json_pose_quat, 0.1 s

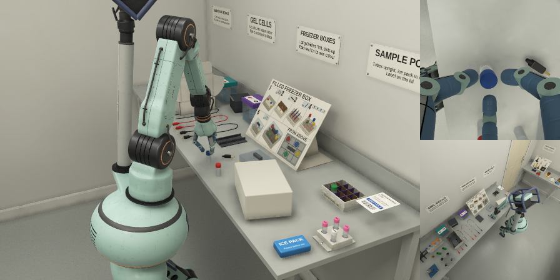R 265 260 66, 13 12 -98, 87 -48 6, 31, tips 0 -24 147, 20 11 147, -20 11 146. Base. Camera -263 -1127 813, 33 84 -43, 93 -38 -4
{"arm": {"position": [0.265, 0.260, 0.066], "rotation": [0.017, -0.856, -0.508, -0.088], "gripper": 0.031, "thumb": [0.000, -0.024, 0.147], "index": [0.020, 0.011, 0.147], "middle": [-0.020, 0.011, 0.146]}, "base": [0.000, 0.000, 0.000]}

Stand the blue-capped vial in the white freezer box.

{"arm": {"position": [0.265, 0.260, 0.055], "thumb": [0.000, -0.025, 0.146], "index": [0.021, 0.011, 0.146], "middle": [-0.021, 0.011, 0.146]}}
